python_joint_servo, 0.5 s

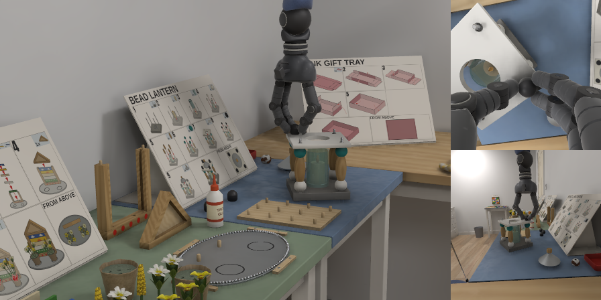R joints -18 108 11 110 -77 14 156, 570 -662 167, 0 0 -100, 77 -64 0, 15, tips 0 -20 177, 15 17 178, -15 18 178. Torso joints 642. Base. Camera 729 1198 538, 1 -97 -23, -100 -1 -2
arm.servo_j([-0.310, 1.894, 0.197, 1.920, -1.349, 0.240, 2.728])
arm.gripper.move(0.015)
arm.move_thumb(0.000, -0.020, 0.177)
arm.move_index(0.015, 0.017, 0.178)
arm.move_middle(-0.015, 0.018, 0.178)
torso.move(0.642)
base.move(0.000, 0.000, 0.000)

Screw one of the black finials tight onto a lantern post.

arm.servo_j([-0.310, 1.894, 0.197, 1.920, -1.347, 0.240, 2.723])
arm.gripper.move(0.043)
arm.move_thumb(0.000, -0.033, 0.177)
arm.move_index(0.015, 0.032, 0.178)
arm.move_middle(-0.015, 0.033, 0.178)
